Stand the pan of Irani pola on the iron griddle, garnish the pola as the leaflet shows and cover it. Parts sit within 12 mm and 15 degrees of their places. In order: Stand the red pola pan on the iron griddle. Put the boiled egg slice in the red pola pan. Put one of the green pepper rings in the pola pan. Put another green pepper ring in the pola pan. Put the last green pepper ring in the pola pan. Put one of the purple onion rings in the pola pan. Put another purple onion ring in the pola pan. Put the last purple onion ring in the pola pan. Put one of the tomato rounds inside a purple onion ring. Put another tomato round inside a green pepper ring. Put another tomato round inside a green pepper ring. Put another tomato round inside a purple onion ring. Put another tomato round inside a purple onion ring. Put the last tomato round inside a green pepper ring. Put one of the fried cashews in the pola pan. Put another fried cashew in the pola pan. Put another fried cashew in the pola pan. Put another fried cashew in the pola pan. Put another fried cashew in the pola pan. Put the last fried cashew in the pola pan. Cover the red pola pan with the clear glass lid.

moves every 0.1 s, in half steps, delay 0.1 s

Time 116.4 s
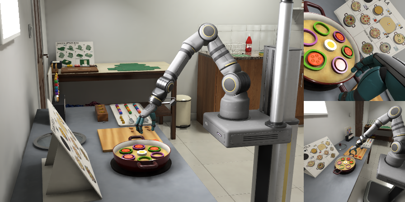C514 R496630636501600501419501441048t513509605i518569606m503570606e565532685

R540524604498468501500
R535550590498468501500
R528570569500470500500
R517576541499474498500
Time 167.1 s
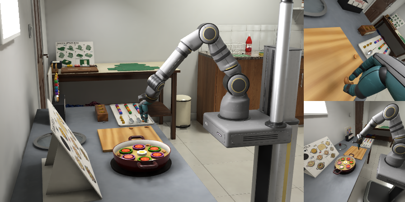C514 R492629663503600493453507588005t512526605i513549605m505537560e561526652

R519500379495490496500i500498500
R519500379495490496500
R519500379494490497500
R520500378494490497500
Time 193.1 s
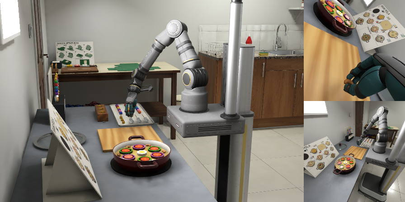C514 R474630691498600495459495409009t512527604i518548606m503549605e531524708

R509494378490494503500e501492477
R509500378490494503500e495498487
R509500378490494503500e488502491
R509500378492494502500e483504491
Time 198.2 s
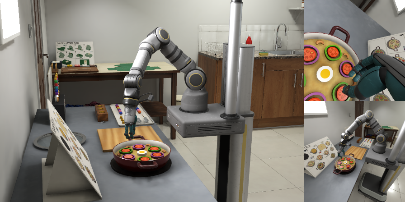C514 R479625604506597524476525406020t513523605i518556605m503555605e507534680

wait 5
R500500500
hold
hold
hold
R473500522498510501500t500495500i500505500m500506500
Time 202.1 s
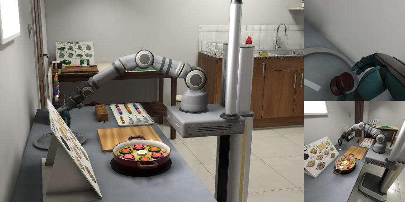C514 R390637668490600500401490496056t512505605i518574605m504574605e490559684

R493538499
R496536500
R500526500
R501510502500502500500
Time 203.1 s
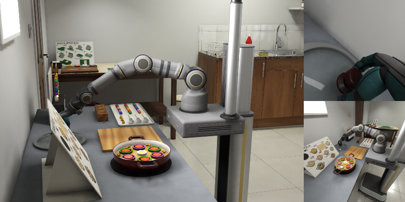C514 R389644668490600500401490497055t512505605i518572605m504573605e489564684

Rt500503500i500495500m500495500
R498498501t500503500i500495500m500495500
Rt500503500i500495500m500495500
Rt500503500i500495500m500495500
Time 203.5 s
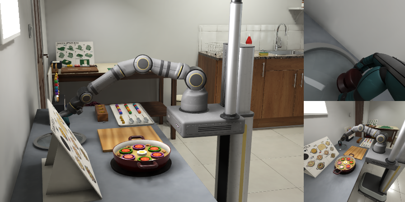C514 R389644668490600500401490496045t513509605i517565605m504566605e489565684

Rt500504500i500496500m500495500
Rt500504500i500495500m500495500
Rt500504500i500501500m500495500
Rt500505500m500495500
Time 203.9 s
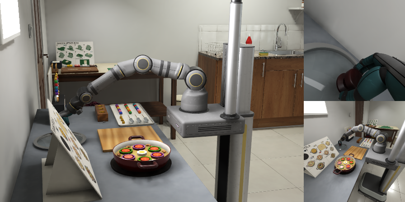C514 R389644668490600500401490496036t513513605i517562605m504560605e489565684

Rt500505500m500495500
Rt500505500m500495500
Rt500506500m500500499
Rt500506499m500501499
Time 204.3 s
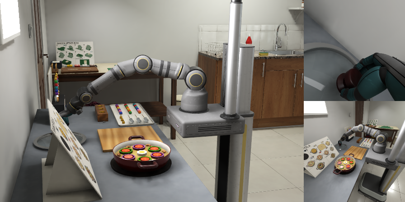C514 R389644668490600500401490496029t513518605i517563605m504556606e489565684

R502496499t500506499
R500492500t500503499i500498500m500497500
R500490500t500507498i500494499m500494499
R500484500t501512497i500490499m500492498
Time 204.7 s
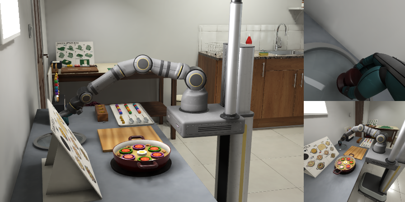C514 R389644668491600500401491496027t513521604i517563605m504557606e489564684

R501468502t501517495i500490498m500492497
R503448501t502518495i500490498
R507418501
R514396501
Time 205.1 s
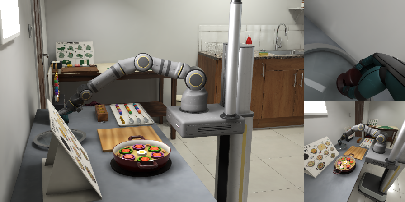C514 R389638668490600500401490496023t513523604i518560605m503555605e490559685

R529384498t501517495
R543384494
R563394485
R578404479
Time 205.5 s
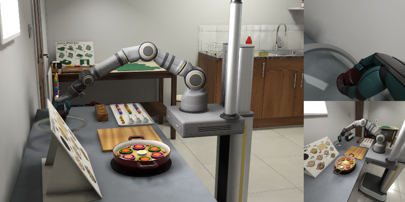C514 R395619667490599500401490496022t513523604i518560605m503555605e499543686

R593418473499500498500e579410497
R601430468e586418493
R607446462e589428486
R610460456e590440481
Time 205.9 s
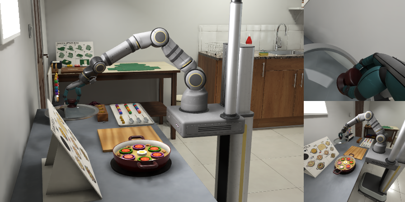C514 R411604662490599499401490496022t513523604i518560605m503555605e514528684

R612478450
R611496448
R606518444
R600536441
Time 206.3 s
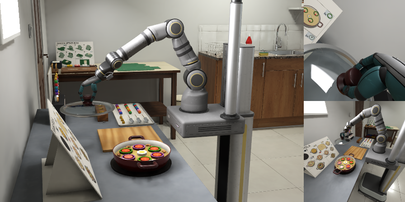C514 R429601654490599499401490496022t513523604i518561605m503555605e526521681

R595548437
R590550432
R590546428
R591538425
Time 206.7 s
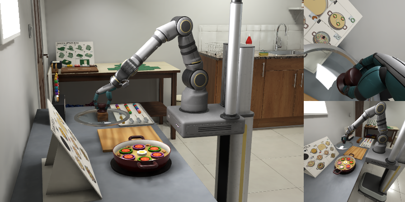C514 R446609643490600499401490496022t513523604i518561605m503555605e534519676

R589530422
R590522419
R589516417
R588512416
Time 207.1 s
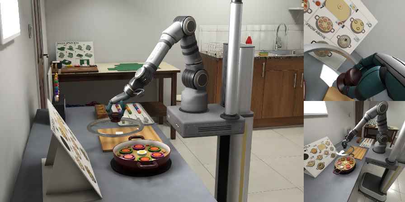C514 R464615627490600499401490496022t513523604i518560605m503555605e537519671

R587506414
R584502413
R581506415
R574512423
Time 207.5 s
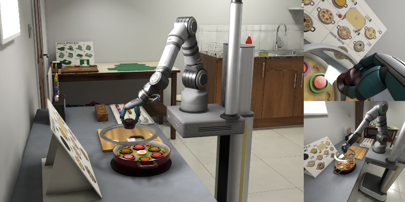C514 R480617610490600499401490496022t513523604i518560605m503555605e538520665

R552522445
R531528469
R510522490
hold
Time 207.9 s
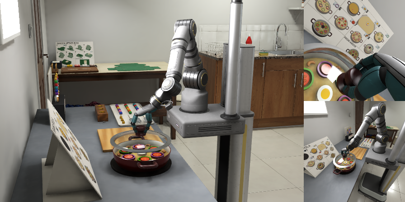C514 R489622601490600500401490496022t513523604i518561605m503555605e536523659

hold
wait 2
Ri499490498
hold
R499496503
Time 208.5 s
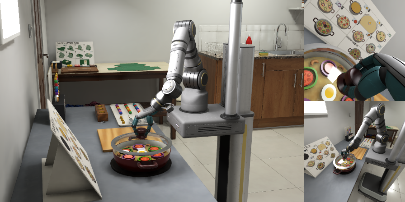C514 R489623601490600499401490496022t513523604i518560605m503555605e536523659

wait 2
R499498503
R500502504
R500506504
R499508503497500499500
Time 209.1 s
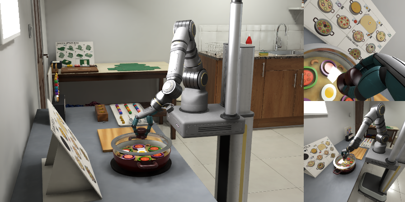C514 R489623601490600499401490496022t513523604i517561605m503555605e536523659

R499510503
R498508504
R499508503
R499508503
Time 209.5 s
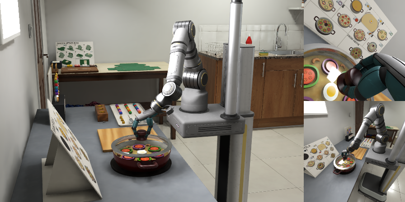C514 R489625601491600498401491496022t513523604i517561605m503555605e535524658

R499510503
R499510503
R499508503
R500508500
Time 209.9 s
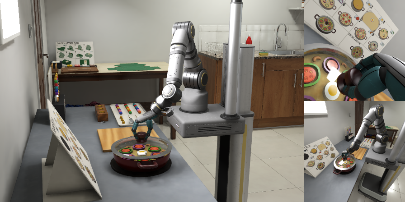C514 R489628601491600498401491496022t513523604i517561605m503555605e534525656

R498508501
R499508503
R499508503
R499508503t502516496
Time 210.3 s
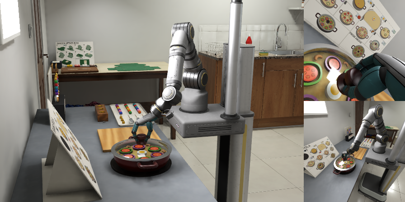C514 R489630601491600498401491496022t513523604i517560605m503555605e533526655

R499496503
hold
hold
hold
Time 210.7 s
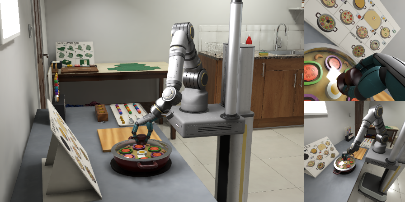C514 R489630601491600498401491496022t513523604i517561605m503555605e533526655

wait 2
R498500501t501510498i500493499m501496499
Rt500502500i500498500m500499500
Rt500499500i500501500m500501500
Rt500499500i500501500m500501500
Rt500499500i500502500m500502500
R499498503t500498500i500502500m500503500
Rt500492500i500507500m500510500
Rt500484500i500512500m500514500
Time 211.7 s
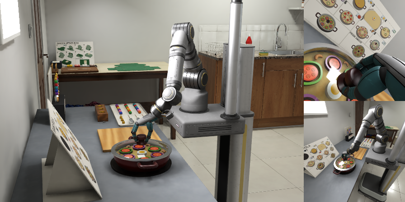C514 R489630601491600498401491496029t513520604i518564605m503558605e533526655

Rt500482500i500516500m500518500
Rt500485500i500513500m500515500
Ri500506500
hold
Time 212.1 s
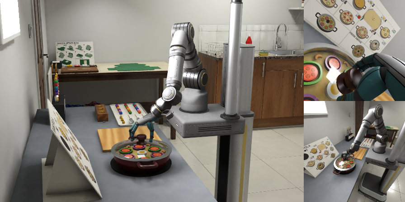C514 R489630601491600498401491496065t513502605i518580606m503577605e533526655

R498490501i500499500
R498462501
R504432507
R516410523
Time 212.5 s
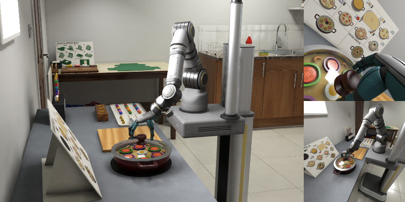C514 R489626601491600498401491496068t513499605i518580606m503580605e534525656

R528404541
R536402551
R537408553500500500500
R530426545
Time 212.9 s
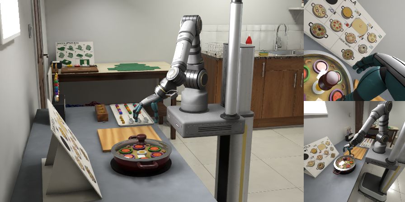C514 R495607609490599497401490496068t513499605i518580606m503580605e547517674

R522446534
R510470517
R504488507
hold
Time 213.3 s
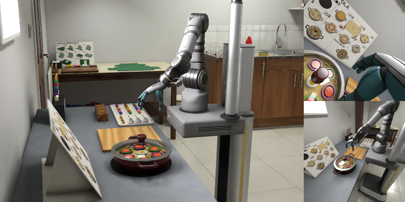C514 R499600613490600498401490496068t513499605i518580606m503580605e553516681

hold
hold
hold
hold
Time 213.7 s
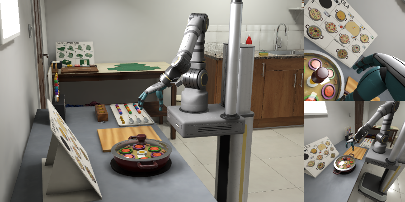C514 R499600613491600498401490496068t513499605i518580606m503580605e553516681

hold
hold
hold
hold
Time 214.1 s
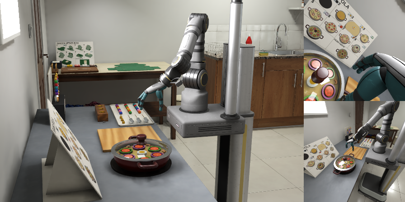C514 R499600613491600498401490496068t513499605i518580606m503580605e553516681

done
